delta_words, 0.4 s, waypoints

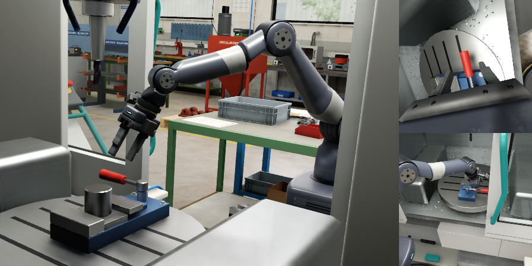R -185 309 1164, -44 89 -15, 48 37 80, 65. Camera 448, 1 20 98, 100 -6 0

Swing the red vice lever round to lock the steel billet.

R left 17 down 28 near 7 cw 1
